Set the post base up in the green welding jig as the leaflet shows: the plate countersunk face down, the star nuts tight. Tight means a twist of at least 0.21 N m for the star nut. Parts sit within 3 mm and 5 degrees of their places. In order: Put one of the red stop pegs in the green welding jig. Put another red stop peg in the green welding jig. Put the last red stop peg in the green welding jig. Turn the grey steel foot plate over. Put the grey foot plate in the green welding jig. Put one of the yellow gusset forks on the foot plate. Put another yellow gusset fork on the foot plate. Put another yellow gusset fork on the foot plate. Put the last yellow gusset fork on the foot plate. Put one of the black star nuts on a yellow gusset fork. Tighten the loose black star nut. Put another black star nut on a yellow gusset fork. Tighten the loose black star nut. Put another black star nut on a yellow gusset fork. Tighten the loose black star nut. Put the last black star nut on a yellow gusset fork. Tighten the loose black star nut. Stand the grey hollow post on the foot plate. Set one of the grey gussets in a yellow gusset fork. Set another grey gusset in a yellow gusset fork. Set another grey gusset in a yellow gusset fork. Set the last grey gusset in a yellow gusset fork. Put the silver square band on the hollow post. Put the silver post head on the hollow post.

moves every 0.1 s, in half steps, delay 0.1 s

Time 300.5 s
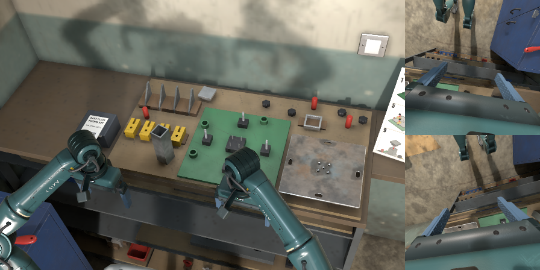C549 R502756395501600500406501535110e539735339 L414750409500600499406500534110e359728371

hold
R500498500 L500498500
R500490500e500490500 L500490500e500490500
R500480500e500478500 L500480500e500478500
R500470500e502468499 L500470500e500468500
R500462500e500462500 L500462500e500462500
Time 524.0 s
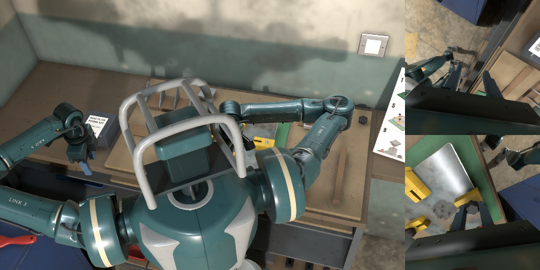C549 R492798474491599505447500415029e572744467 L390770453501600499504501600048e344710394

R500512500
R500512500
hold
R500500500
R501500502
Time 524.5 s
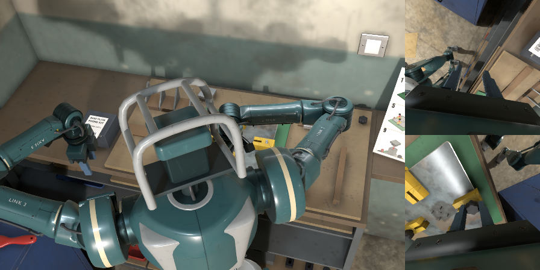C549 R491800474491599505447500415029e572745467 L390770453501600499504501600048e344710394

hold
hold
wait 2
R501500502499544498500
R501500502499590498500
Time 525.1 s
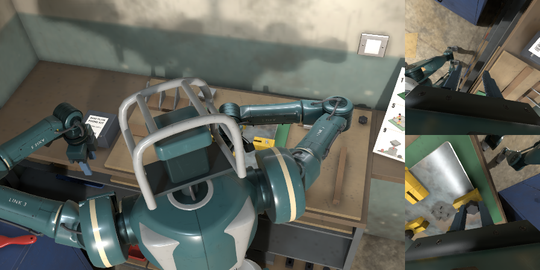C549 R491800474491599505447500415029e572745467 L390770453501600499504501600048e344710394

R503500500500608500500
R503500500500608500500
R503500500500608500500
R503500500500608500500
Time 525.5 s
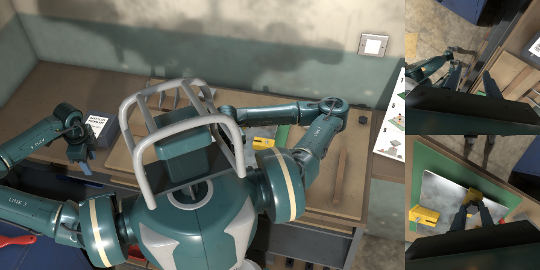C549 R492800474497599510404500471029e569747468 L390770453501600499504501600048e344710394

R503500500500608500500
R503500500500608500500
R503500500500608500500
R503500500500610500500
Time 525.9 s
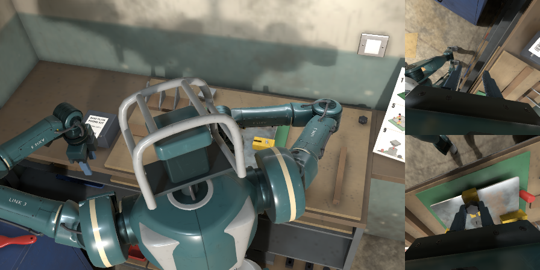C549 R492800474504599509408500540029e565750470 L390770453501600499504501600048e344710394

R502500499500610500500
R502500499500608500500e492492506
R502500499500608500500e495482506
R500500500500608500500
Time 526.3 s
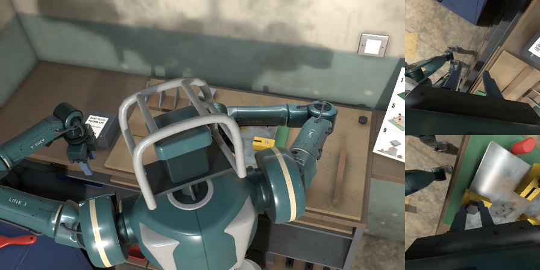C549 R492800474510599503475500597029e562752471 L390770453501600499504501600048e344710394

R500500500500608500500
R500500500500608500500
R500500500500608500500
R500502500500610500500
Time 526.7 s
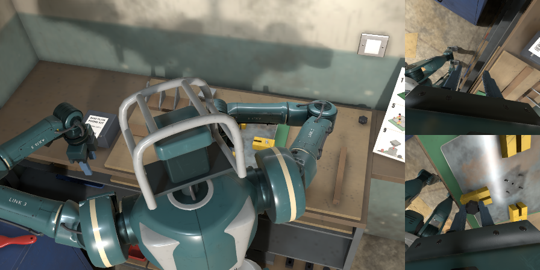C549 R492800474509599496543500590029e562752471 L390770453501600499504501600048e344710394

R500502500500610500500
R500502500500608500500
R500502503500608500500
R500502503500608500500
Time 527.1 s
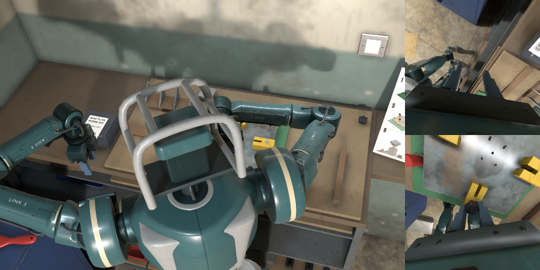C549 R492800474503599490595500530029e565755468 L390770453501600499504501600048e344710394

R500502503502608499500
R500502503502608499500
R501502502500608500500e519500488
R501502502500602500500
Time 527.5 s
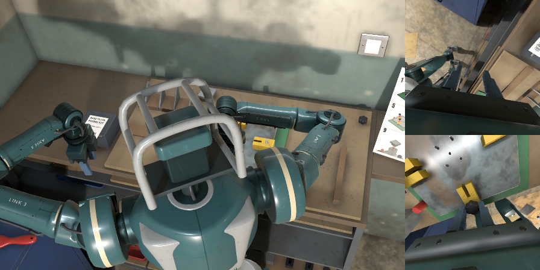C549 R492800474496599491588500453029e568757466 L390770453501600499504501600048e344710394

R501502502502564499500
hold
R501502502500504500500
hold
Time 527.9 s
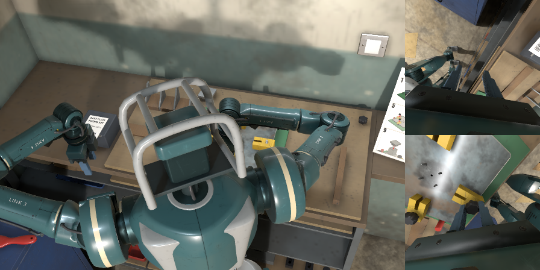C549 R491800474491599495547500412029e570757464 L390770453501600499504501600048e344710394

R501502502502492499514
R501502502502456499509
R501502502502416499500
R500500500502398499500
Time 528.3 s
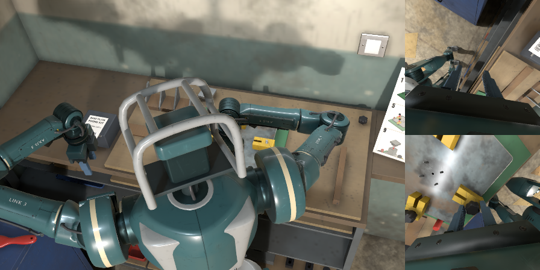C549 R492800474492600494558500419039e569757465 L390770453501600499504501600048e344710394

R500498497502394499500
R502498499502394499500
R500500500502394499500
R500500500502394499500
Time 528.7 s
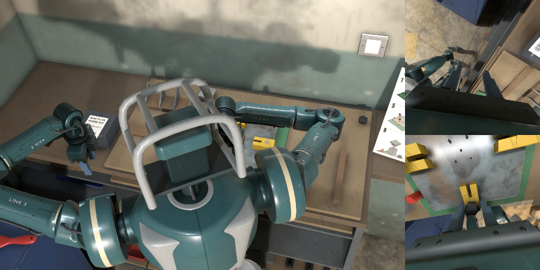C549 R492800474499600492598500483038e566755467 L390770453501600499504501600048e344710394

R500500500501394502500
R501500502501394502500
R500500500501394502500
R500500500501394502500
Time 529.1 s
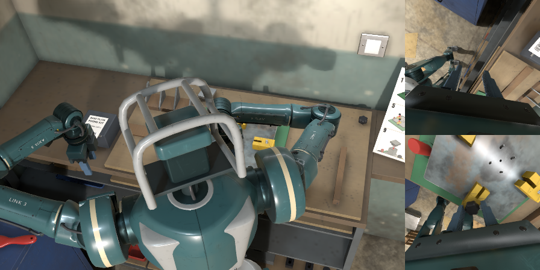C549 R492800474504600495582500558038e564754469 L390770453501600499504501600048e344710394

R500500500501394502500e501484504
R500500500501396502500
R500500500500396503500
R501500502498394501500
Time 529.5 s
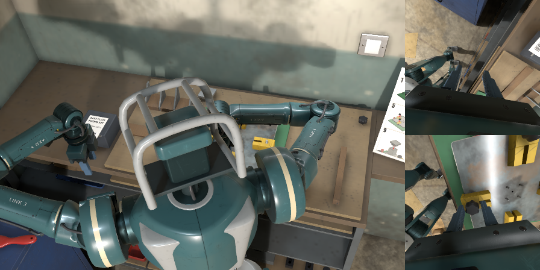C549 R492800474506600500517499599038e564751470 L390770453501600499504501600048e344710394

R501500502498394501500
R498500501498394501500
R500500500498394501500
R500500500498394501500
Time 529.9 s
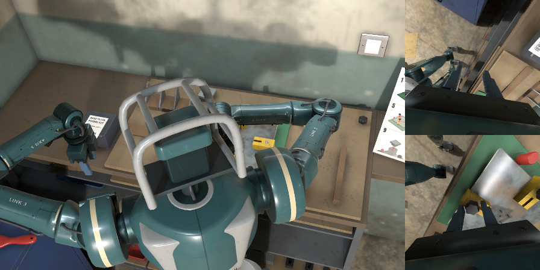C549 R492800474504600503442500581038e565749470 L390770453501600499504501600048e344710394

R500500500498394501500
R499500498497394500500e506482501
R500500500497394500500
R500500500497394500500
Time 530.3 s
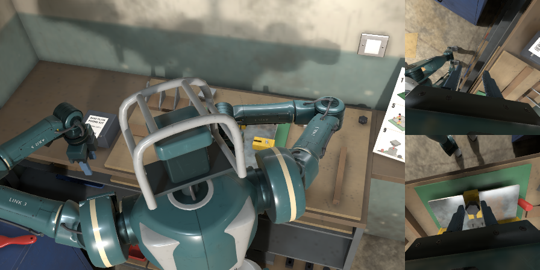C549 R492800474501600503401500516038e567746469 L390770453501600499504501600048e344710394

R500500500497394500500
R500500500497396500500
R500500500499396498500
R500500500499394498500
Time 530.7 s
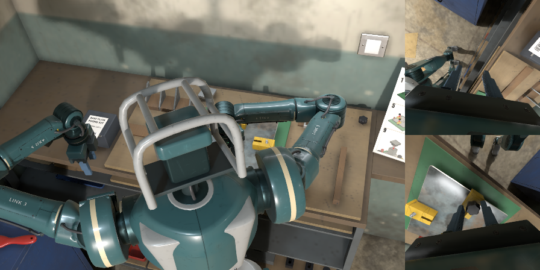C549 R492800474499600501419500442038e568745469 L390770453501600499504501600048e344710394

R500500500499400498500
R500500500499438498500
R500500500500478500500
hold
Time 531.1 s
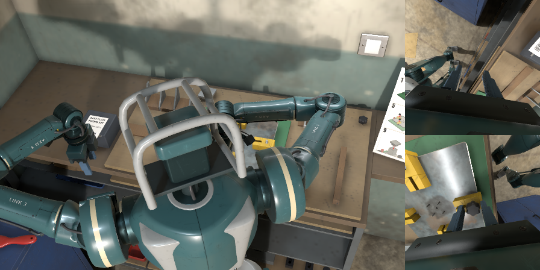C549 R492800474500600500471500404038e567744470 L390770453501600499504501600048e344710394

R500500500
R500500500500508500482
R500500500500546500500
R500500500500586500500
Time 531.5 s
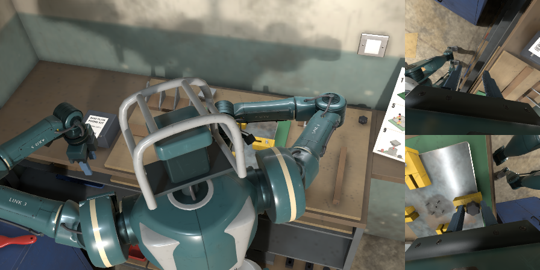C549 R492800474500600500472500404037e567744470 L390770453501600499504501600048e344710394

R500500503502608499500e498502501
R500500503500612500500
R500500503500612500500
R500500503502610499500
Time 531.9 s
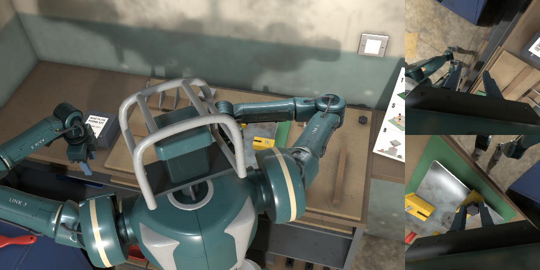C549 R492800474500600500415500447028e567745469 L390770453501600499504501600048e344710394

R500500503500610500500
R502500503500610500500
R502500503502612499500
R502500503502612499500
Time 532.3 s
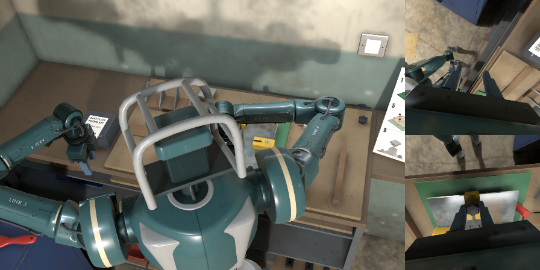C549 R492800474500600500401500516028e567747469 L390770453501600499504501600048e344710394

R502500503500612500500e502502499
R502500503500612500500
R502500503502610499500
R504500502502612499500
